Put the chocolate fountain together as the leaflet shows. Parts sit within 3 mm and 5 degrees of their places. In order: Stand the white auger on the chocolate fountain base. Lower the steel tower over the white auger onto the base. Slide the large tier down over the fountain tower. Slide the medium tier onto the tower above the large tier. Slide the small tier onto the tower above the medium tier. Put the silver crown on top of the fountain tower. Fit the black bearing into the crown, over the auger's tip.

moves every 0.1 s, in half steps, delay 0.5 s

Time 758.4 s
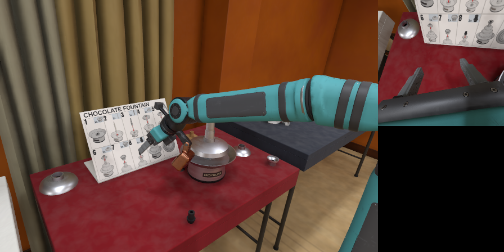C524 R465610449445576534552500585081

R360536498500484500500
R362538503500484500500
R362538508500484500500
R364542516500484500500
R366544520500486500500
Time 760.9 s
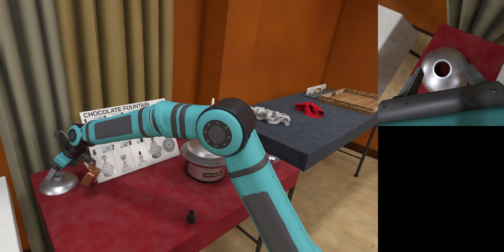C524 R375646454440579513520500598081

hold
R503498499
hold
hold
hold
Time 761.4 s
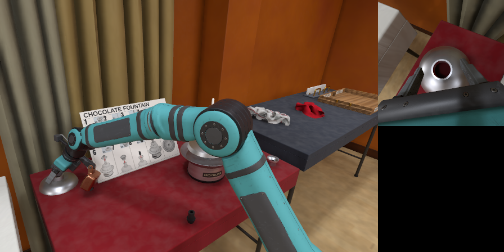C524 R374650454440579512520500598081

hold
R503494499
R504494500
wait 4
R501496498500500500460
R501496498500500500460
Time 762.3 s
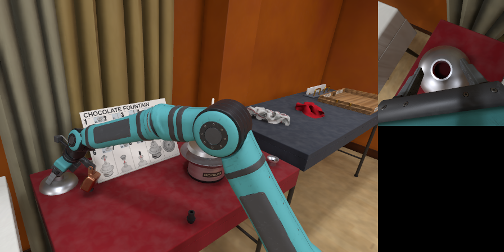C524 R374651454440579513520500598081

R501496498500500500460
R503496499500500500460
R503496499500500500490
R502496501500500500490
R502496501500500500490
hold
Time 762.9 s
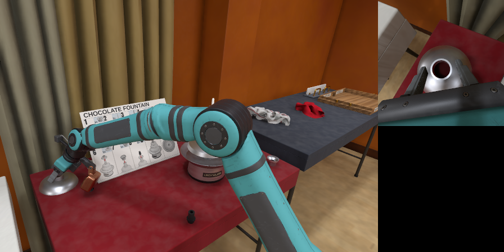C524 R374651454440579512520500598051

R503496499
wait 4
R503480499
R503462499
R503436499
R504416500499504502500
R509396501
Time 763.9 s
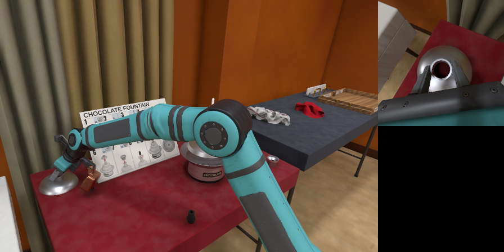C524 R374651455440579513520500598043

R512380503501506503500
R521366503502506501500
R529358505502508501500
R546362508500510500500
R564366514500510500500
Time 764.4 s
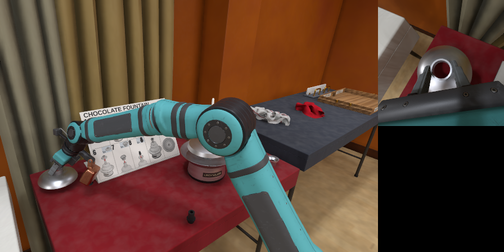C524 R374642455440579513521500598043

R582376517500510500500
R593380519500510500500
R600386519500510500500
R605390519500512500500
R608394521502512501500
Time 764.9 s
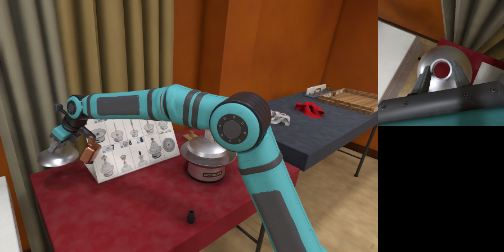C524 R379616456441579516526500597043

R610398522500512500500
R612400523500512500500
R613400524500512500500
R614400522500512500500
R614400522500512500500
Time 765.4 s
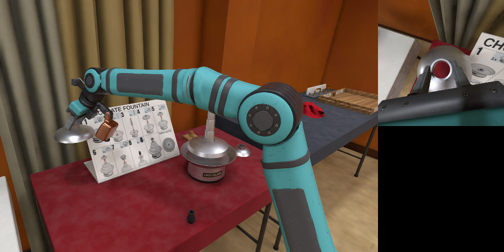C524 R398594460442579520533500594043

R614402522500512500500
R616402523502512501500
R616404523502514501500
R619404522500514500500
R619406522500514500500
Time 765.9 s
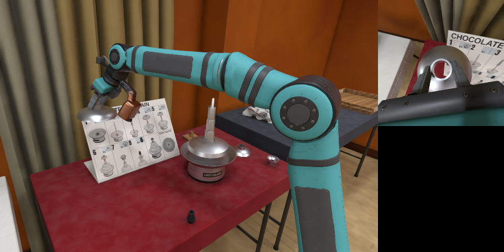C524 R419575464444579525540500591043

R619408522500514500500
R618406524500512500500
R619408522500512500500
R620408523500512500500
R622412524500514500500
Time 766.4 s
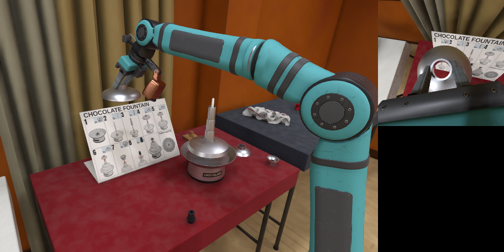C524 R442556469446579530548500588043

R623412523502514501500
R625414524501514498500
R627418525501514498500
R627420525501512498500
R628426526500512500500
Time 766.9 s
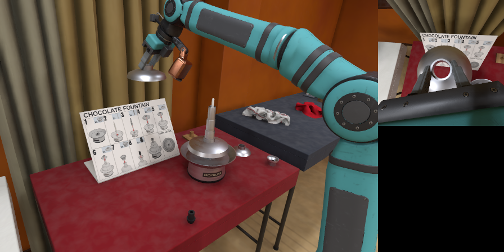C524 R462541474448579533555501584043

R631432525502512501500
R636444528500512500500
R639458527500512500500
R636494525500512500500
R621532522500512500500
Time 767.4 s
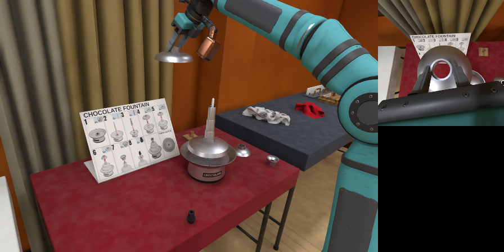C524 R489523479452579538562500578043

R590578515501510498500
R558612511501510498500
R532632505501510498500
R518636501500510500500
R513628498500508500500
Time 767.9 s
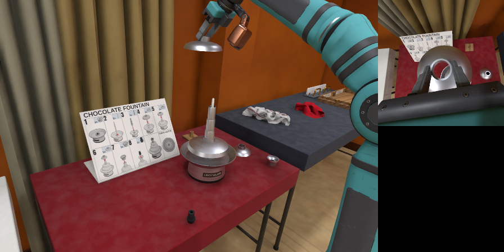C524 R515515485455579542568501573043

R511614497500506500500
R508600498
R507584500500504500500
R505566499
R504550498
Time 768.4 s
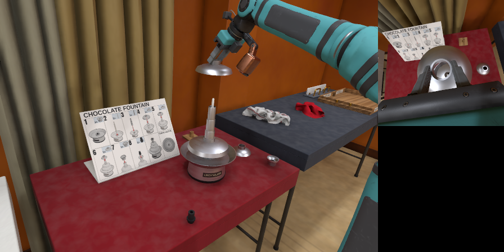C524 R525538487458578545573500568043

R501530498498502499500
hold
R501504498
hold
hold
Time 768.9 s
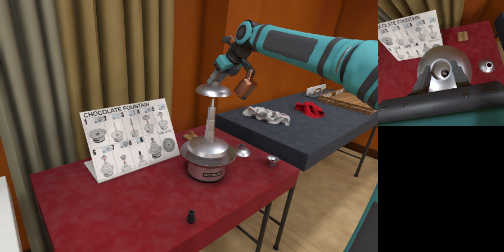C524 R527556488459578546575500566043

hold
hold
hold
R499498497
hold
hold
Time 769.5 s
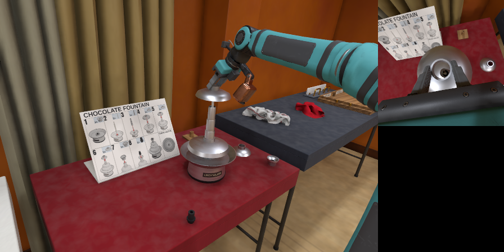C524 R527560487460579546575500566043

R500512496
R501528494
R501550494
R502564497
R502578497
R501584498
R502586497
R502580497
R502572497
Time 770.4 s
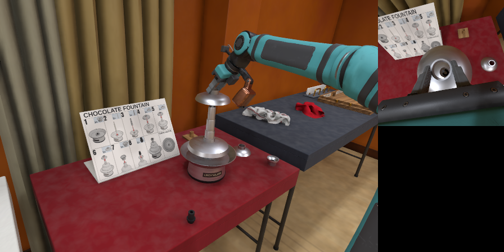C524 R527565487459579546575500566043

R502562497
R499554497
R499550497
R501548498
R501552498
